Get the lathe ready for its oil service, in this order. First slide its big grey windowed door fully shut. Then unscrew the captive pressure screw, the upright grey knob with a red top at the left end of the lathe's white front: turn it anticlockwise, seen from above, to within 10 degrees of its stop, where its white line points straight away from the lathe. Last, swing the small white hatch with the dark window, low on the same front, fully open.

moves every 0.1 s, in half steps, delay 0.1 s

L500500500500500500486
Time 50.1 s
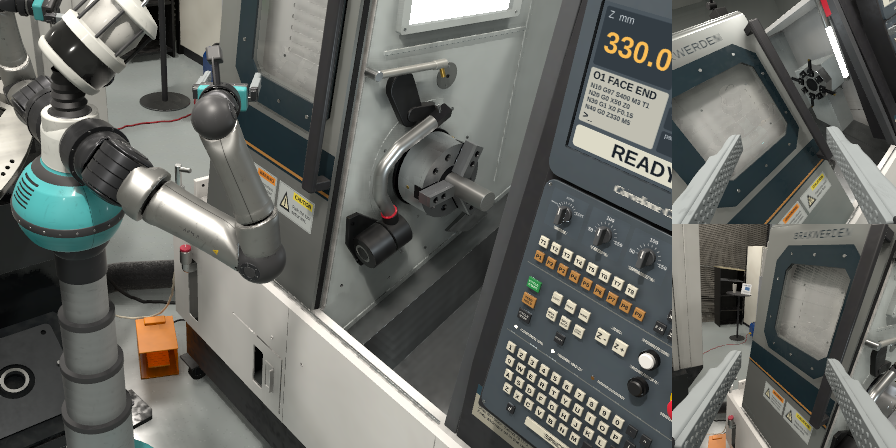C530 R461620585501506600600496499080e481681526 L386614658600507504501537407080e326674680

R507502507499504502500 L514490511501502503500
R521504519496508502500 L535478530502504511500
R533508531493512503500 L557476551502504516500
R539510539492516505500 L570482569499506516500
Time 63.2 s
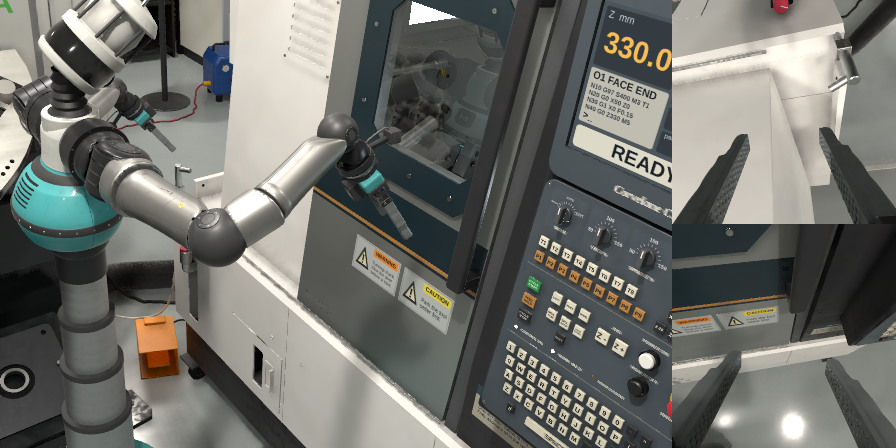C530 R542674552553582523540500409080e466653495 L395737759553579532447500585066e345700674

hold
R500502500 L500504500
R500508500e500510500 L500510500e500508500
R500518500e502518501 L500518500e500518500
R500524500e502526501 L498524499e500526500
R500528500e502530501 L500528500e500530500
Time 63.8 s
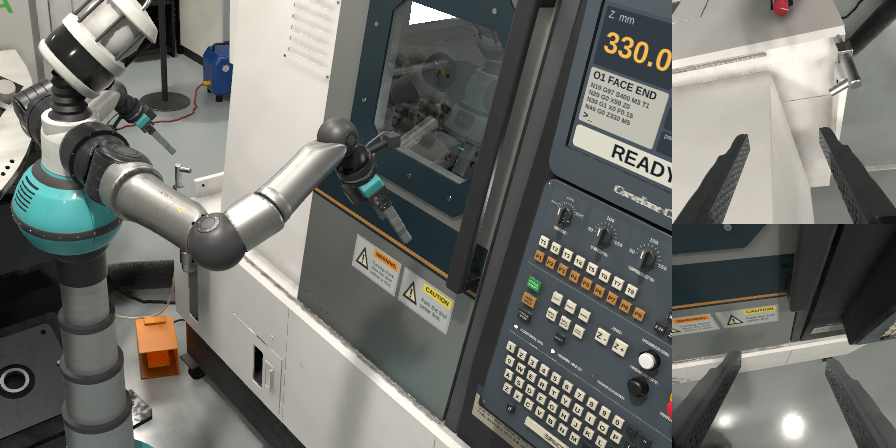C530 R542676552553582523540500409080e466655495 L395740759553579532447500585066e345702674

R500536500e500536500 L500536500e499536502
R500542500e500540500 L500542500e500540500
R500548500e498542499 L500548500e500542500
R500550500e497542498 L500550500e503544499
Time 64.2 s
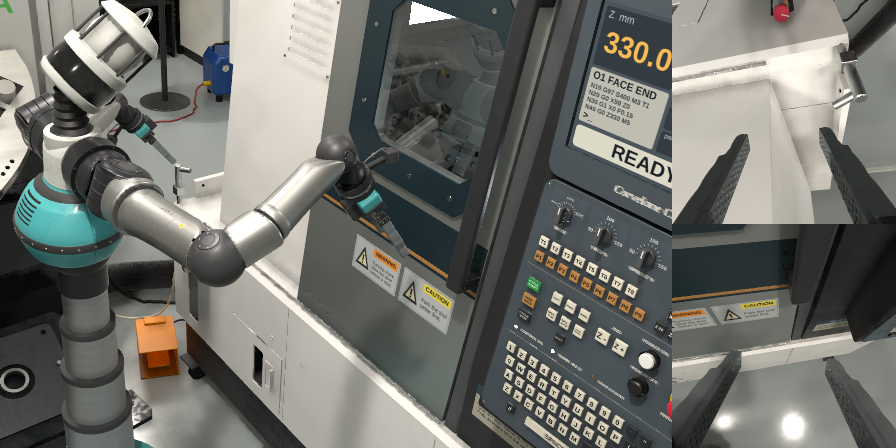C530 R542685552553582523540500409080e466662495 L395749759553579532447500585066e345709674

R500548500e498542499 L500548500e503544499
R500544500e500542500 L500544500e502542501
R500542500e500542500 L500540500e500540500
R500542500e500542500 L500542500e500540500
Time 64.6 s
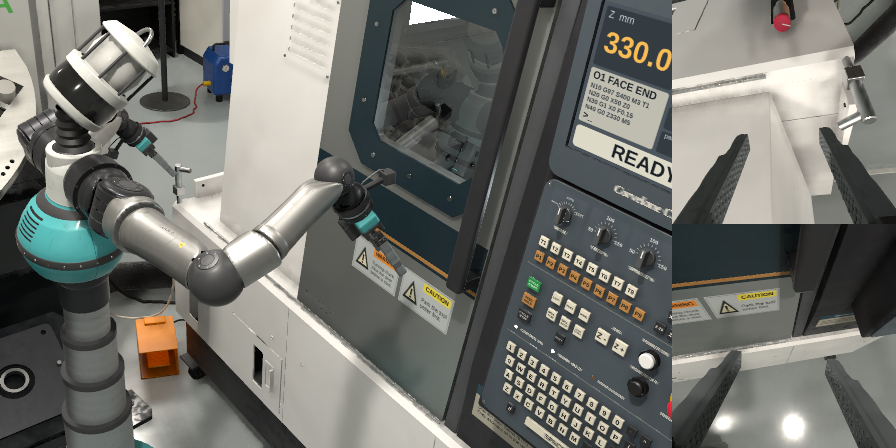C530 R542695552553582523540500409080e466671495 L395759759553579532447500585066e345719674

R500538500e502540501 L500538500e500540500
R500540500e500540500 L500540500e500540500
R500538500e502540501 L500538500e500540500
R500542500e500542500 L500542500e500540500
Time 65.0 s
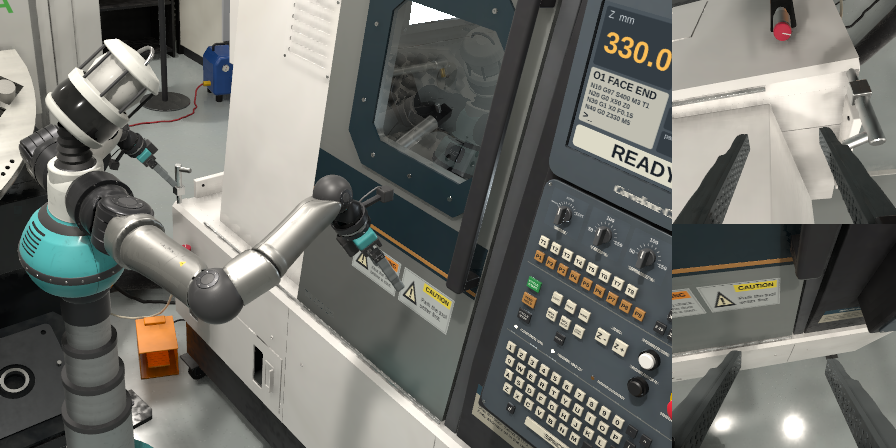C530 R542704552553582523540500409080e466680495 L395768759553579532447500585066e345727674

R500540500e500542500 L500540500e500540500
R500540500e500542500 L500540500e500540500
R500538500e500542500 L500538500e500540500
R500544500e500540500 L500542500e500540500
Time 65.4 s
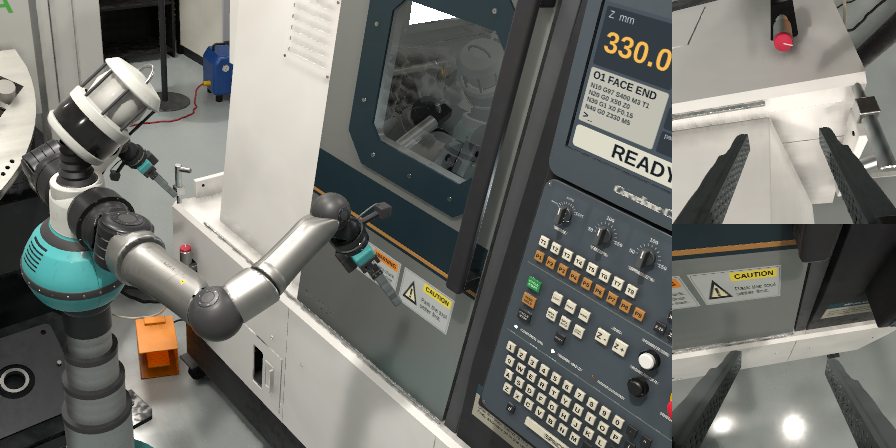C530 R542712552553582523540500409080e466689495 L395776759553579532447500585066e345736674

R500544500e500540500 L500542500e500540500
R500540500e500540500 L500542500e500540500
R500538500e500540500 L500540500e500540500
R500540500e500540500 L500540500e500540500
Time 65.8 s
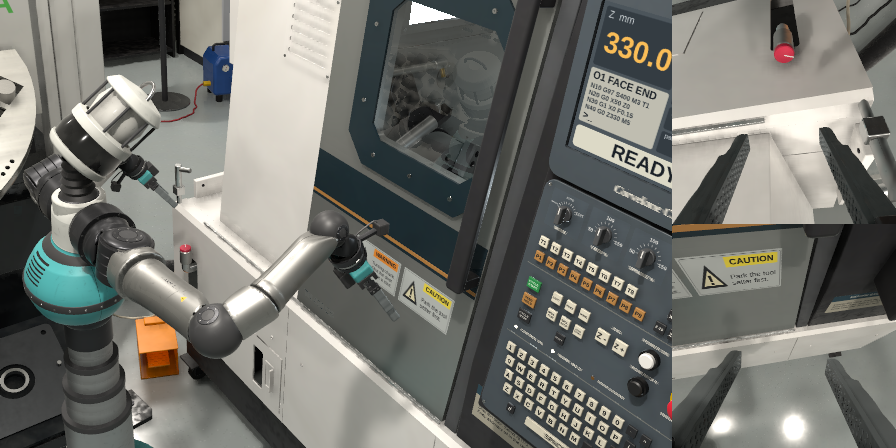C530 R542721552553582523540500409080e466697495 L395785759553579532447500585066e345745674

R500540500e500540500 L500540500e500540500
R500540500e500540500 L500540500e500540500
R500540500e500540500 L500540500e500540500
R500540500e500540500 L500538500e500540500
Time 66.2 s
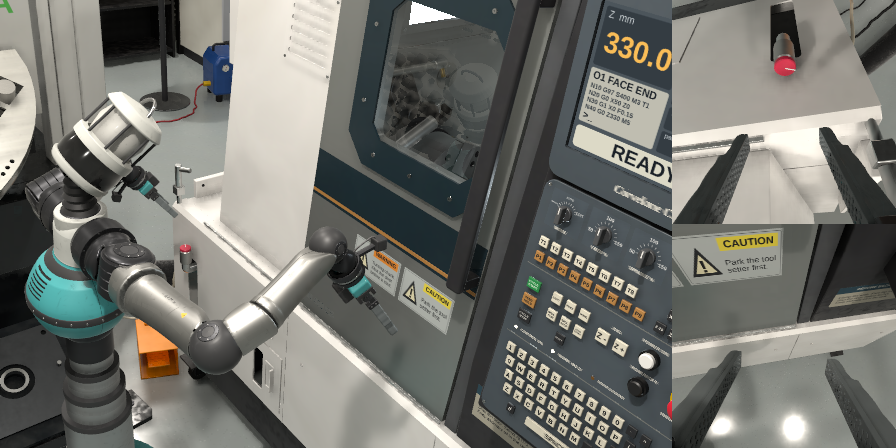C530 R542730552553582523540500409080e466706495 L395794759553579532447500585066e345753674

R500538500e502540501 L500538500e500540500
R500540500e500540500 L500540500e500540500
R500540500e500540500 L500540500e500540500
R500538500e500540500 L500538500e500540500
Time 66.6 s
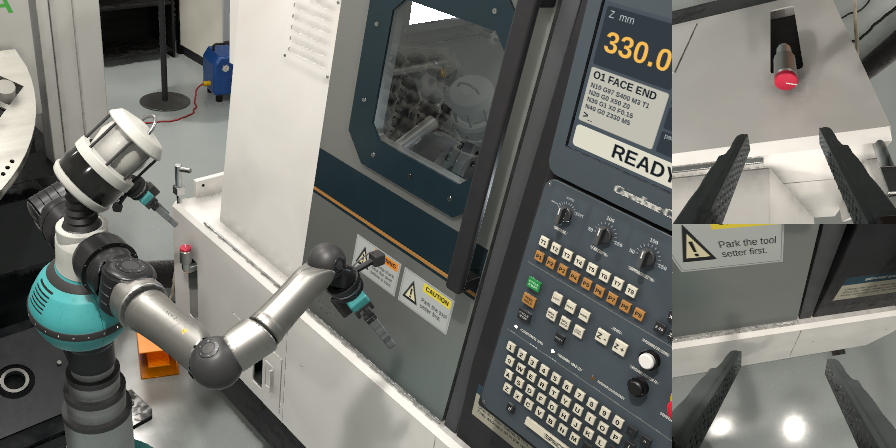C530 R542739553553582523540500409080e466715495 L395802759553579532447500585066e345762674

R498538499e500540500 L500538500e500540500
R500540500e500540500 L500540500e500540500
R500540500e500540500 L500540500e500540500
R500542500e500542500 L500542500e500540500
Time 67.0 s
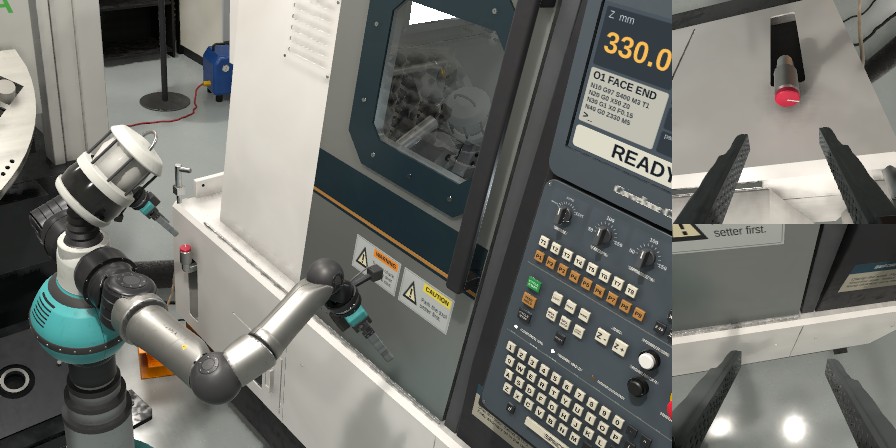C530 R542747552553582523540500409080e466723495 L395811759553579532447500585066e345771674

R500542500e500542500 L500542500e500542500
R500540500e502542501 L500540500e500540500
R500540500e502542501 L500540500e500540500
R500542500e500542500 L500542500e500542500
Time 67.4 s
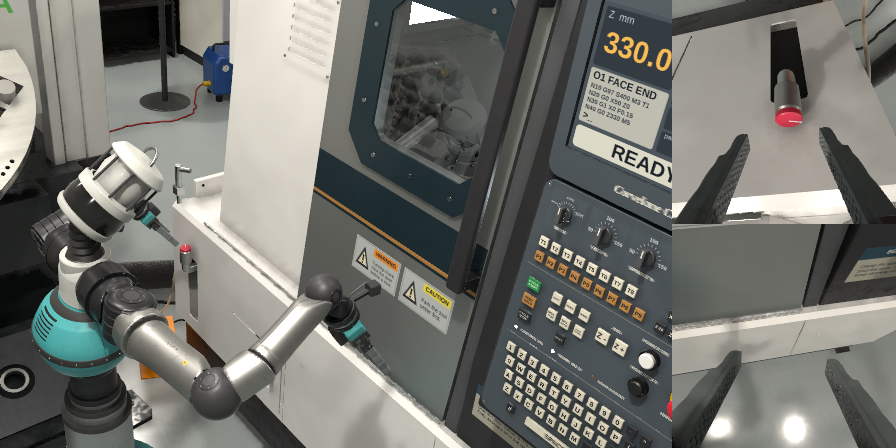C530 R542756552553582523540500409080e466732495 L395820759553579532447500585066e345780674

R500542500e500542500 L498542499e500542500
R500538500e502540501 L500538500e500540500
R500532500e503540502 L500534500e499538502
R500526500e504538505 L500526500e499534502
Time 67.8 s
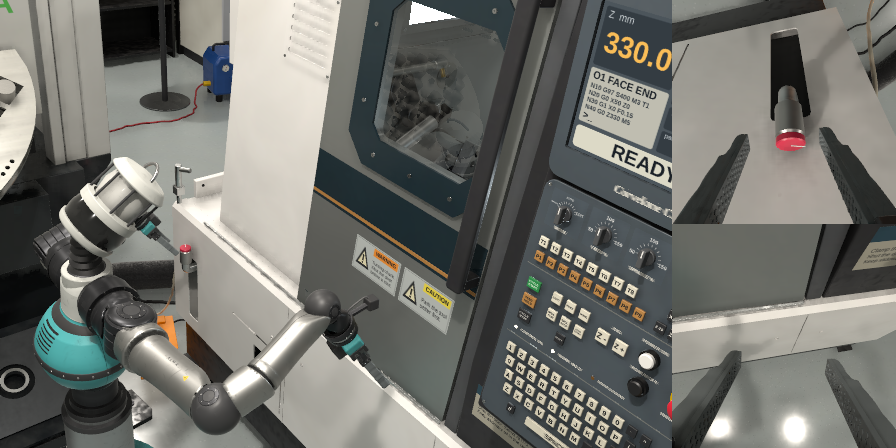C530 R542764552553582523540500408080e466741495 L395828759553579532447500585066e345788674

R500518500e503526502 L500518500e499524502
R500512500e502514501 L500510500e500512500
L500504500
hold
